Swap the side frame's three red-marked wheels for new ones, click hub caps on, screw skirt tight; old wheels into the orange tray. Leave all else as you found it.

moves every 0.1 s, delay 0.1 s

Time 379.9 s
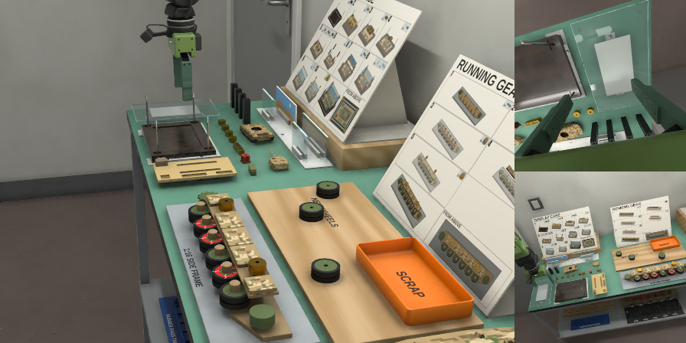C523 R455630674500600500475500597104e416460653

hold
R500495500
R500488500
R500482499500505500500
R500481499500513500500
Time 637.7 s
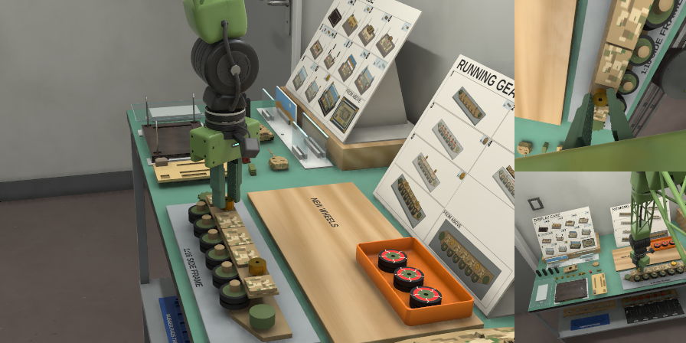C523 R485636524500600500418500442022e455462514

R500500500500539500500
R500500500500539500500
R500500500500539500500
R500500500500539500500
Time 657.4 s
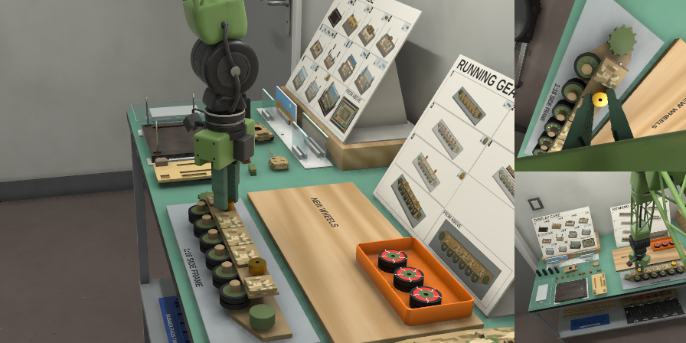C523 R485637524500600500563500577022e455462514

R500500500500539500500
R500500500500539500500
R500500500500539500500
R500500500500539500500
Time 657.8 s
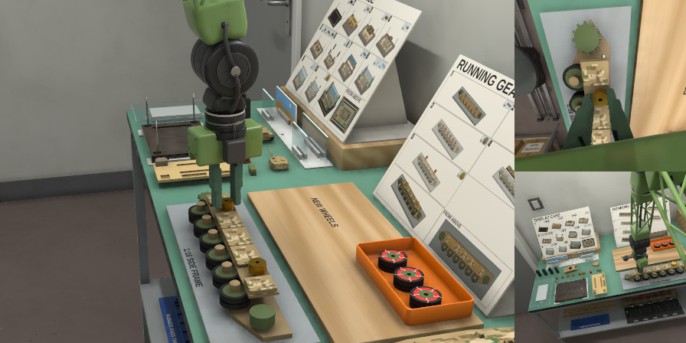C523 R485637524500600500596500528022e455462514

R500500500500539500500
R500500500500539500500
R500500500500539500500
R500500500500539500500
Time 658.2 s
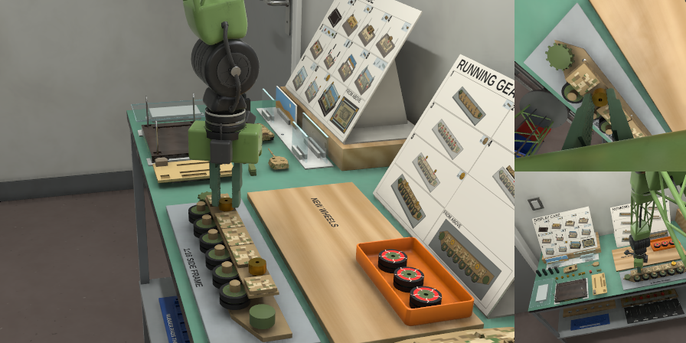C523 R485637524500600500597500476022e455462514

R500500500500539500500
R500500500500539500500
R500500500500536500500
R500500500500522500500
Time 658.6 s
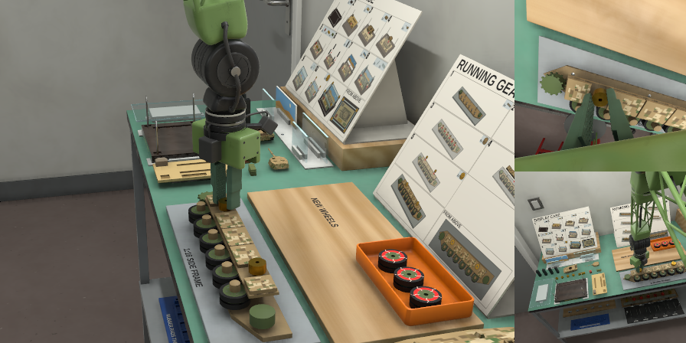C523 R485637524500600500561500420022e455462514

hold
hold
R500500500500492500512
R500500500500483500500
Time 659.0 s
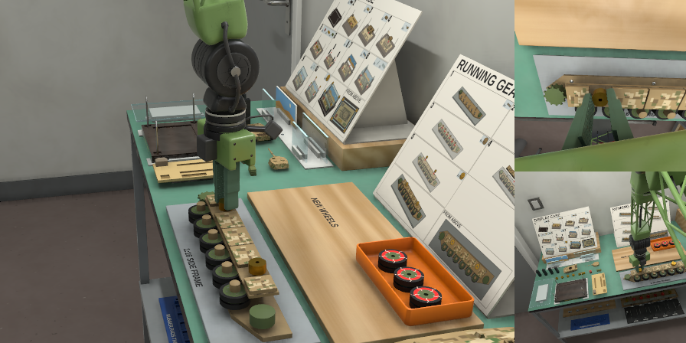C523 R485637524500600500550500414022e455462514

R500500500500473500500
R500500500500465500500
R500500500500462500500
R500500500500461500500
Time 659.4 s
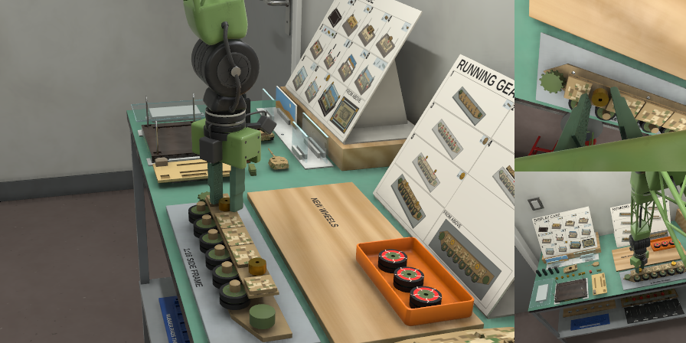C523 R485637524500600500584500445035e455462514

R500500500500461500500
R500500500500461500500
R500500500500461500500
R500500500500461500500
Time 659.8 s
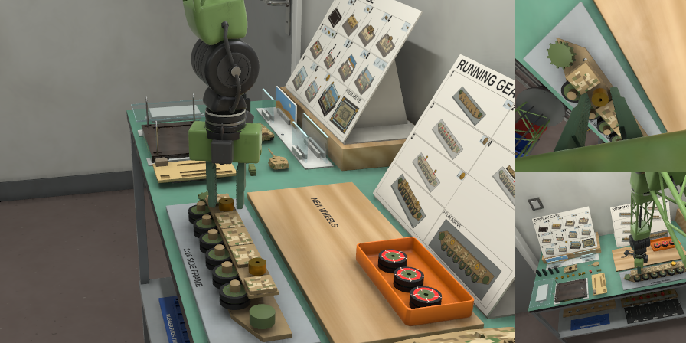C523 R485637524500600500600500503035e455462514

R500500500500461500500
R500500500500461500500
R500500500500462500500
R500500500500462500500
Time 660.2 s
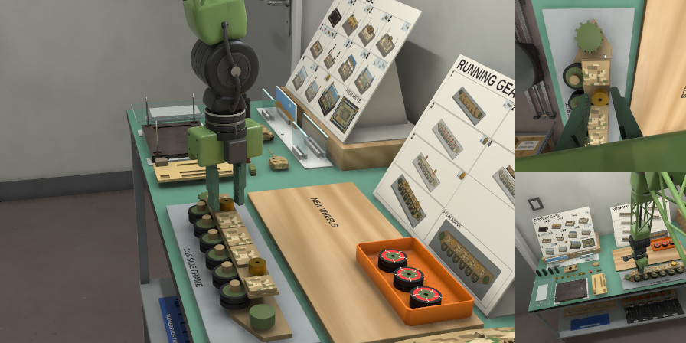C523 R485637524500600500581500559035e455462514

R500500500500461500500
R500500500500461500500
R500500500500461500500
R500500500500461500500
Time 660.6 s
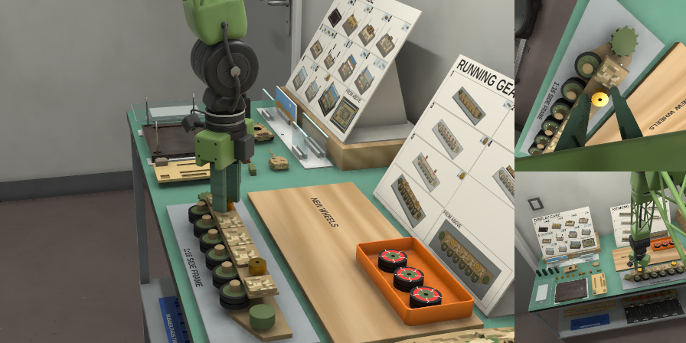C523 R485637524500600500541500591035e455462514

R500500500500461500500
R500500500500461500500
R500500500500461500500
R500500500500462500500
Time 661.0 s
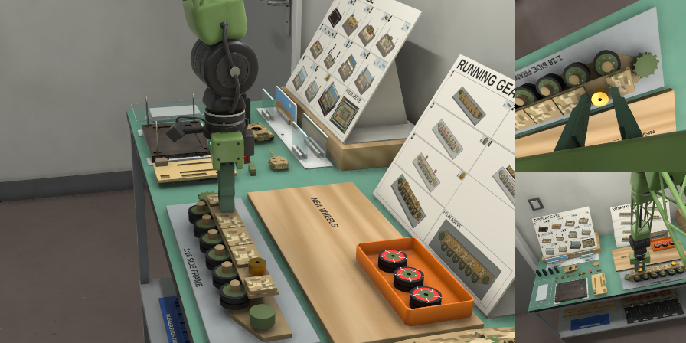C523 R485637524500600500474500597035e455462514

R500500500500462500500
R500500500500461500500
R500500500500461500500
R500500500500461500500
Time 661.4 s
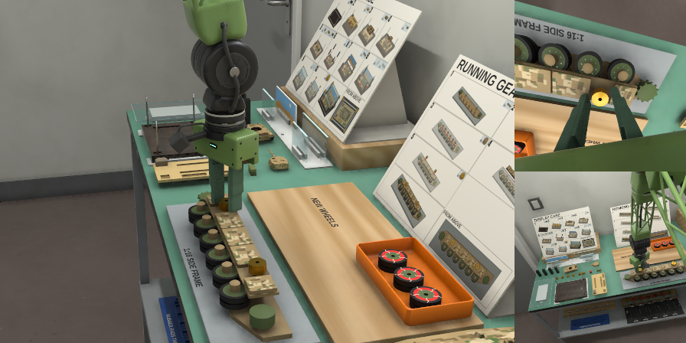C523 R485637524500600500424500565035e455462514

R500500500500461500500
R500500500499461500500
R500500500500461500500
R500500500500461500500
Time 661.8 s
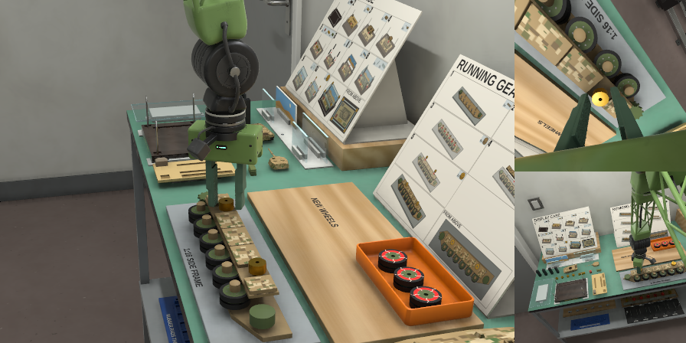C523 R485637525500600500401500511035e455462514

R500500499500461500500
R500500500500461500500
R500500500500461500500
R500500500500461500500
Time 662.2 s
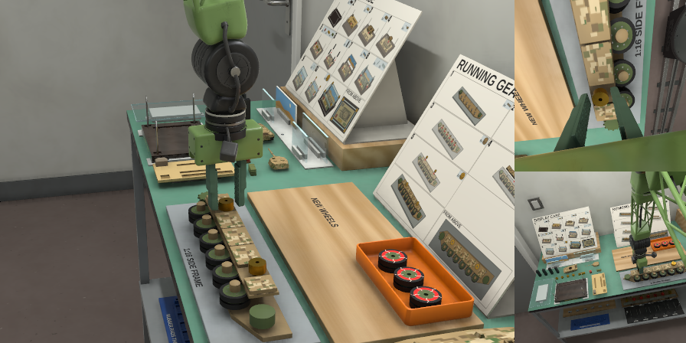C523 R485637524500600500409500459035e455462514

R500500500500461500500
R500500500500461500500
R500500500500462500500
R500499500500462500500
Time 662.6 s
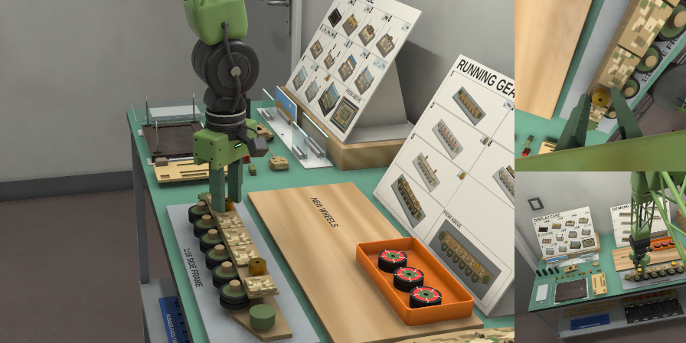C523 R485637524500600500455500411035e455462514

R500499500500461500500
R500500500500464500500
R500501500500478500500
hold
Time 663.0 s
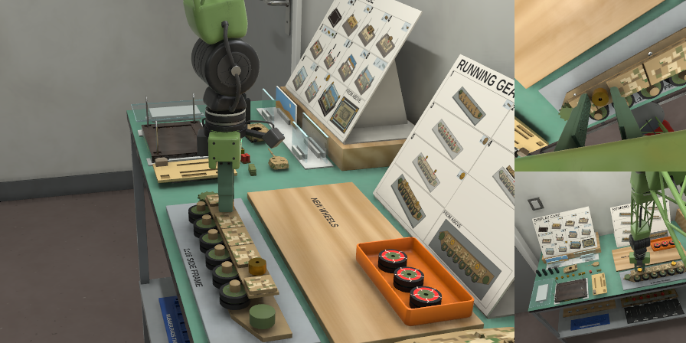C523 R485637524500600500507500400035e455462514

R500500500500499500500
hold
R500500500500502500465
R500500500500509500500
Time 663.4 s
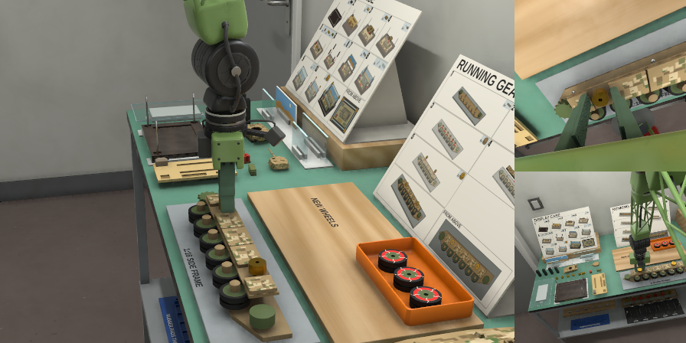C523 R485637524500600500510500400035e455462514

R500500500500517500500
R500500500500527500500
R500500500500536500500
R500500500500539500500
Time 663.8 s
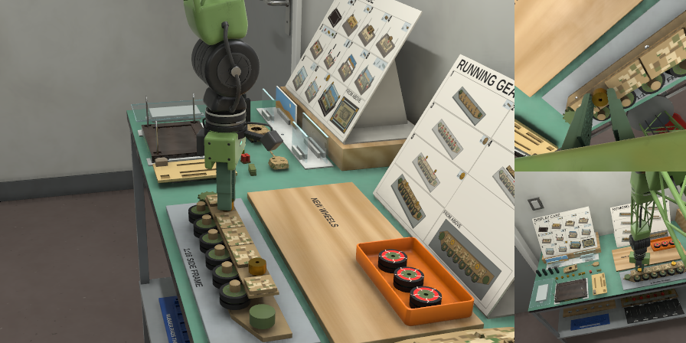C523 R485637524500600500470500405024e455462514

R500500500500539500500
R500500500500539500500
R500500500500538500500
R500500500500528500500
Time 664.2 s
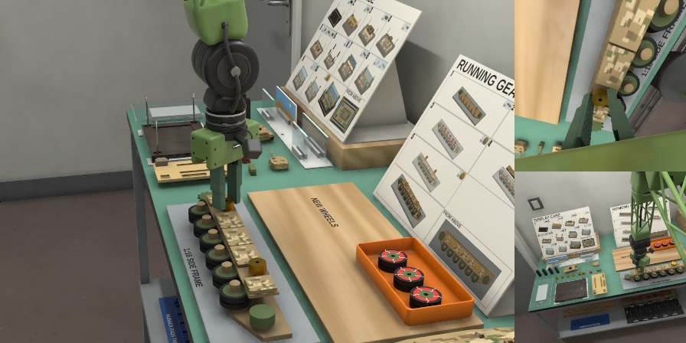C523 R485637524500600500421500438024e455462514

R500500500500518500500
R500500500500514500500
R500500500500513500500
R500500500500513500500
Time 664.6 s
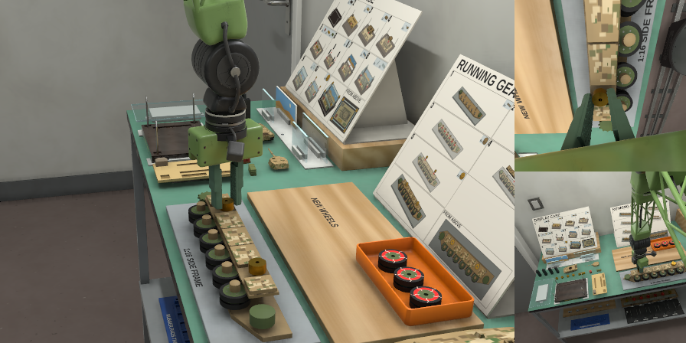C523 R485637524500600500409500459024e455462514

R500500500500515500500
R500500500500524500500
R500500500500534500500
R500500500500539500500
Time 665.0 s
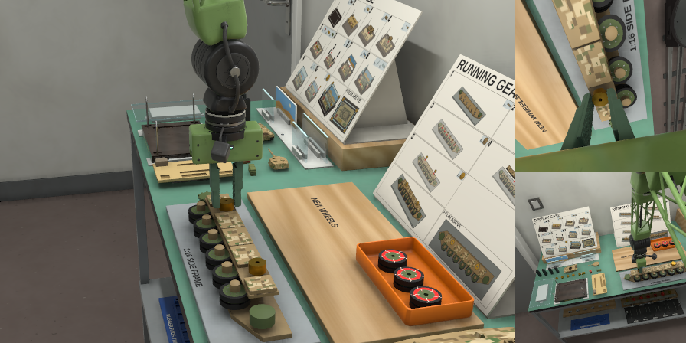C523 R485637524500600500400500495024e455462514

R500500500500539500500
R500500500500539500500
R500500500500540500500
R500500500500540500500
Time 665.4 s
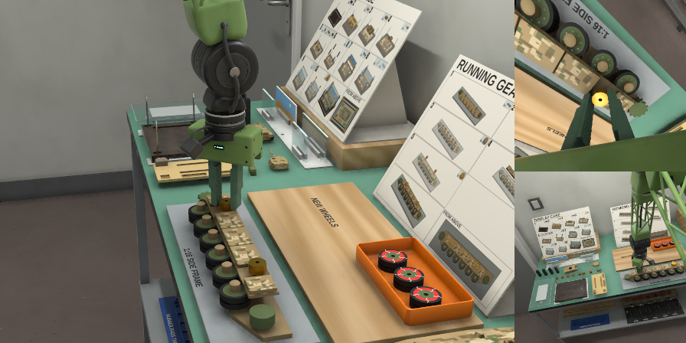C523 R485637524500600500416500554024e455462514

R500500500500539500500
R501500500500539500500
R501500500500539500500
R501500500500539500500
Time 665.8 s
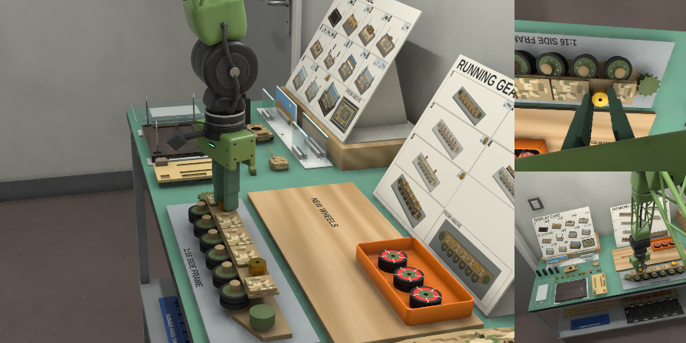C523 R485637524500600500461500592024e455462514

R501500500500537500500
R501500500500526500500
R501500500500515500500
R501500500500509500500
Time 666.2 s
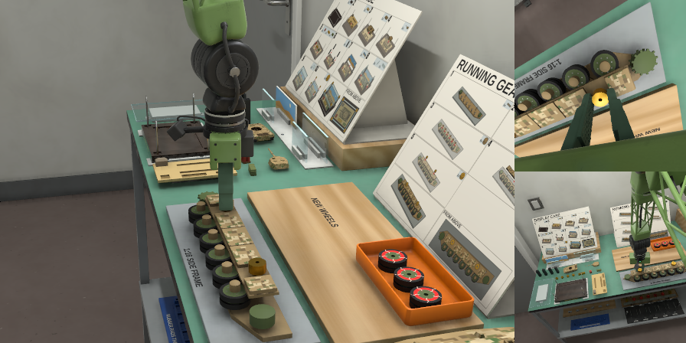C523 R485637524500600500501500600024e455462514

R501500500500508500500
R501500500500508500500
R501500500500509500500
R501500500500514500500
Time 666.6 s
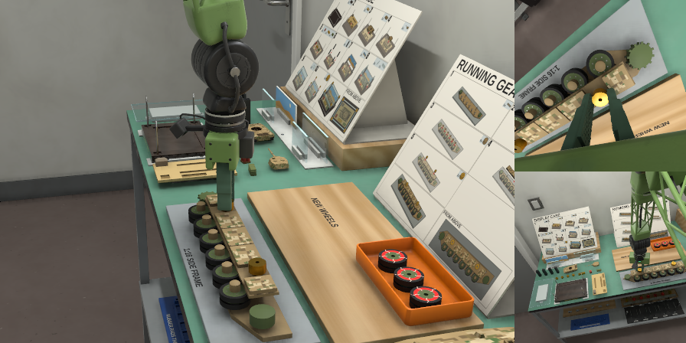C523 R485637524500600500515500599024e455462514

R501500500500521500500
R501500500500524500500
R501500500500523500500
R501500500500517500500
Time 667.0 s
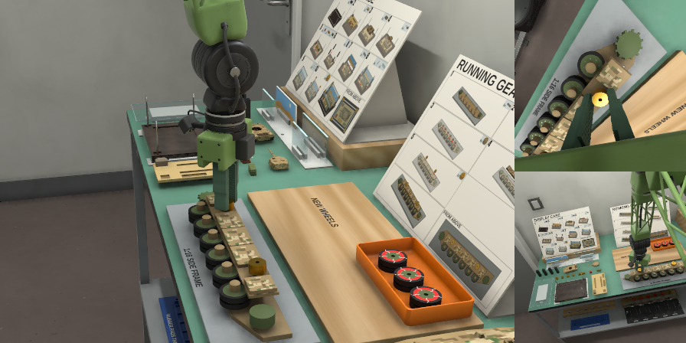C523 R485637524500600500547500588024e455462514

R501500500500511500500
R501500500500508500500
R501500500500508500500
R501500500500508500500
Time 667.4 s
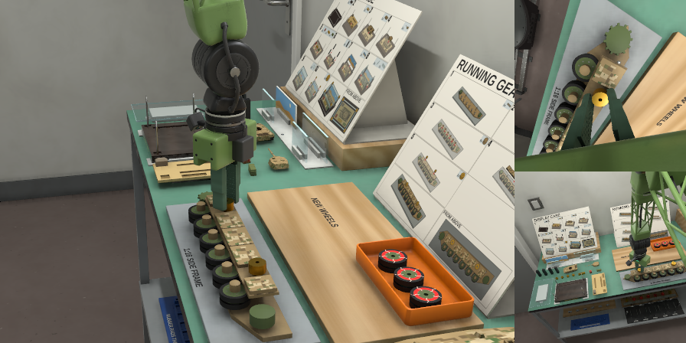C523 R485637524500600500560500580024e455462514

R500500500500497500500
R500500500500493500500
hold
hold
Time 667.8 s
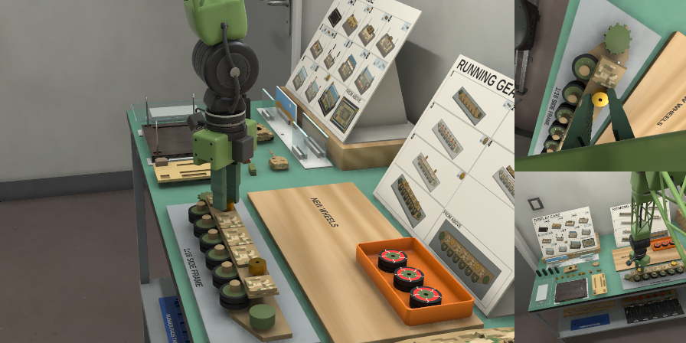C523 R485637524500600500558500582024e455462514

hold
R500500500500515500500
R500500500500531500500
R500500500500538500500
R500500500499538500500
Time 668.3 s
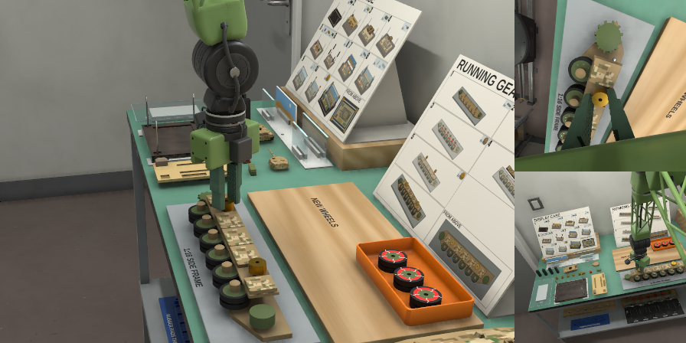C523 R485637524500600500580500561024e455462514

R500500500499526500500
R500500500500510500500
hold
hold
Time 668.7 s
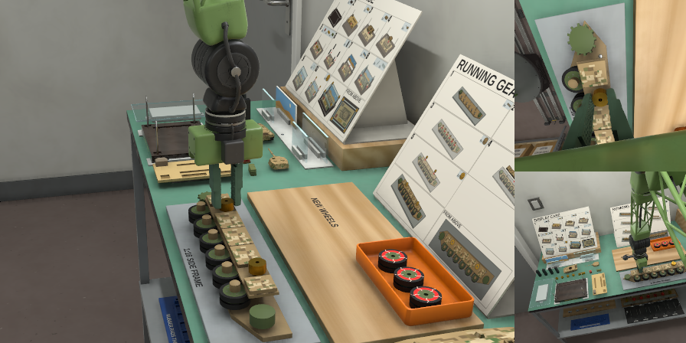C523 R485637525500600500594500533023e455462514

R500500500500511500500
R501500500500522500500
R501500500500525499500
R500500500500525499500
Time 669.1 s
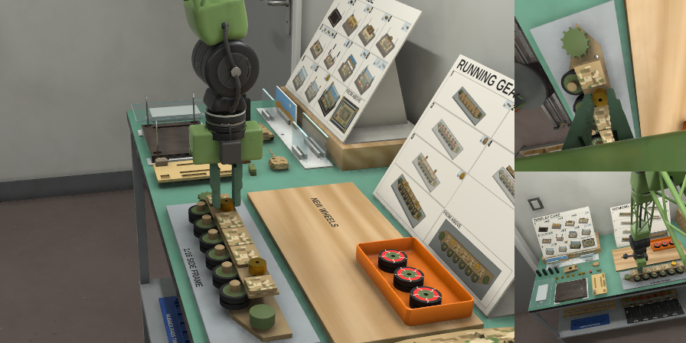C523 R485637524500600500599500513023e455462514

R500500500500519500500
R500500500500490500500
hold
hold
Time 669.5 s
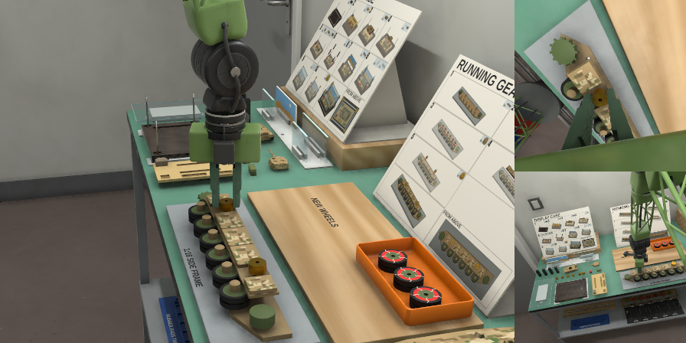C523 R485637524500600500600500507023e455462514

hold
hold
R500500500500517500500
R500500500500534500500
R500500500500540500500
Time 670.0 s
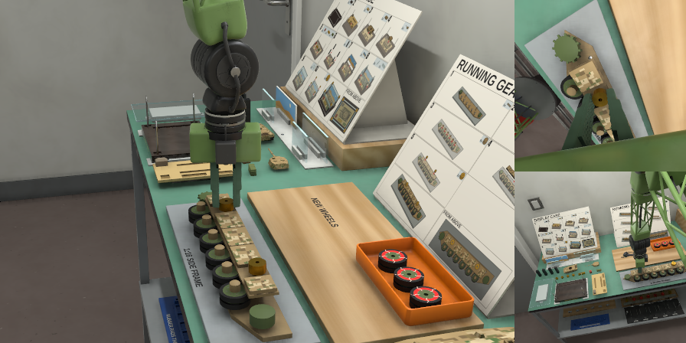C523 R485637525500600500600500490023e455462514

R500500500500538500500
R500500500500525500500
hold
hold
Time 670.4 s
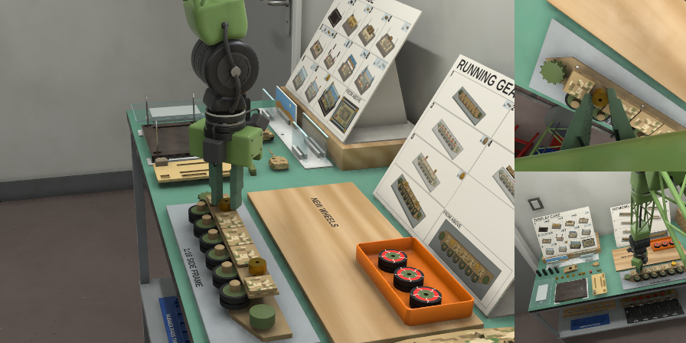C523 R485637525500600500586500449024e455462514

hold
R500500500500501500510
hold
R500500500500500500500
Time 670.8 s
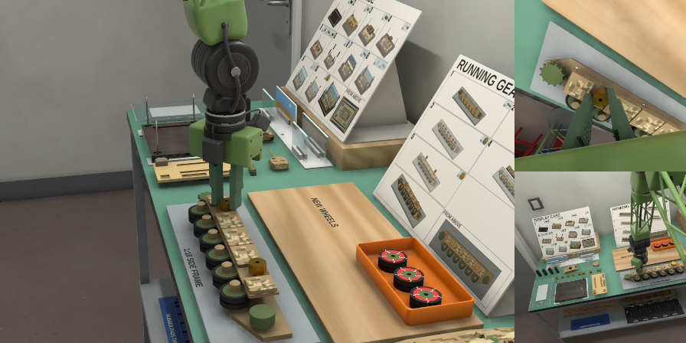C523 R485637525500600500585500448032e455462514

hold
R500498500
R500494500
R500492500
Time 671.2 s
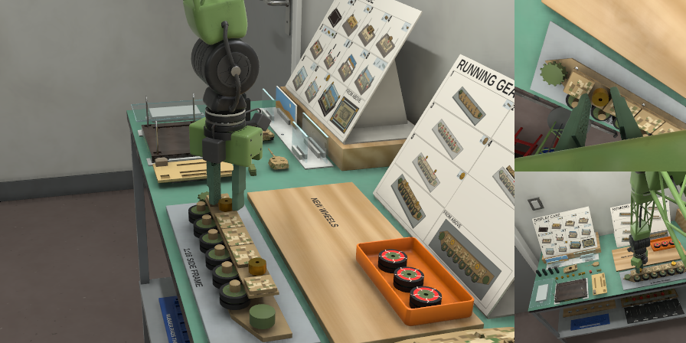C523 R485636525500600500586500448034e454461514

R500493500
R500495500
hold
hold
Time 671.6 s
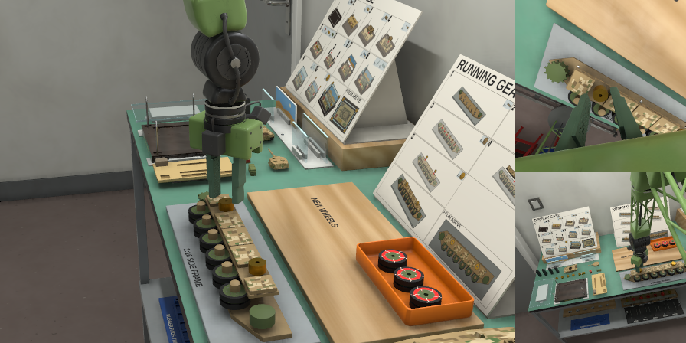C523 R485633525500600500586500448034e453459514

hold
R500492500500500500540
R499482500500500500540
R498468499500500500540
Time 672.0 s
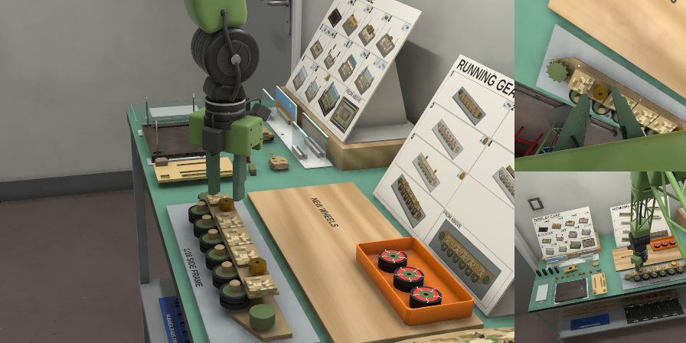C523 R485630525500600500586500448048e452456513

R497459499500500500540
R491455498500500500529
R484458496
R476472494
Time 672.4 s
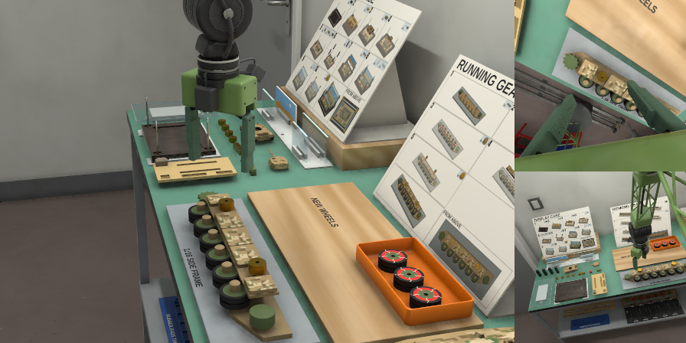C523 R481611524500600500586500448090e442439510

R470487493500500501500
R472498493
R477503494
R486506497
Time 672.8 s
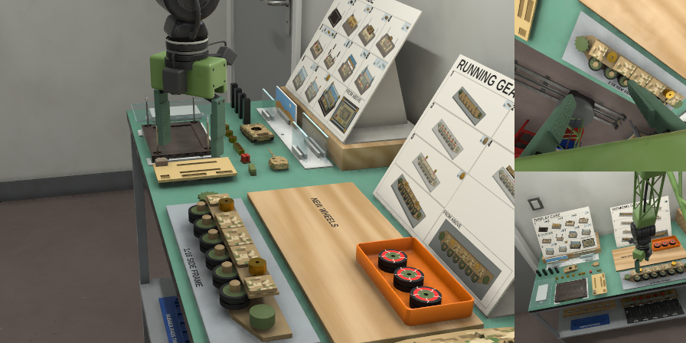C523 R469608521500600500586500448090e438434510

R494506499
R498504499
hold
hold
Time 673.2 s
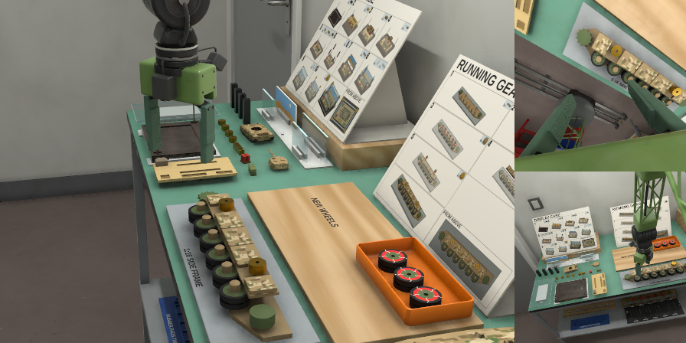C523 R467610520500600500586500448090e439435510

hold
hold
hold
hold
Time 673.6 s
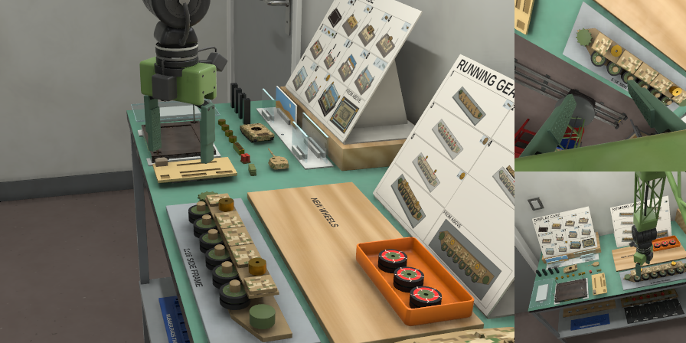C523 R467610520500600500586500448090e439435510

hold
hold
hold
hold
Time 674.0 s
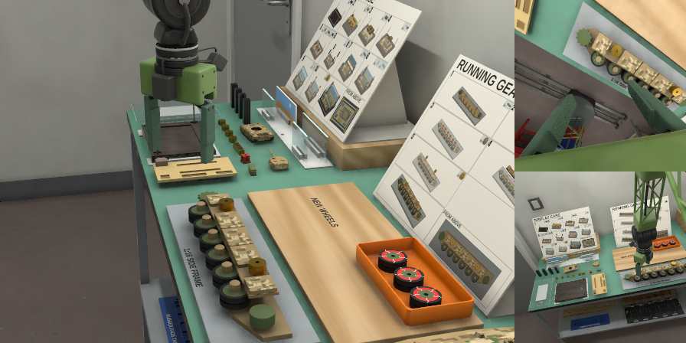C523 R467610520500600500586500448090e439435510

done
